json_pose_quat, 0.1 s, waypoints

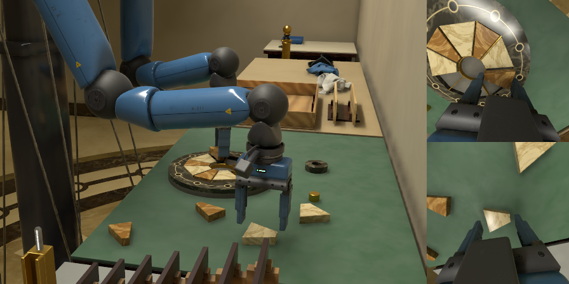R 561 -197 44, 0 0 -100, 100 6 0, 72. L 351 134 55, -1 -1 -100, -47 88 0, 61. Base. Camera 807 -1057 487, -36 88 -31, 93 38 1
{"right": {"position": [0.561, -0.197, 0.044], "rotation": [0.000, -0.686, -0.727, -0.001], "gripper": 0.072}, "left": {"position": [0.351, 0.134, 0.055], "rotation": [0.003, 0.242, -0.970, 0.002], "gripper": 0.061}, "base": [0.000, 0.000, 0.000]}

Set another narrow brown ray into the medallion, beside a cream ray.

{"right": {"position": [0.563, -0.195, 0.031], "rotation": [0.001, -0.687, -0.726, 0.000]}, "left": {"position": [0.350, 0.134, 0.043], "gripper": 0.049}, "base": [0.000, 0.000, -0.001]}
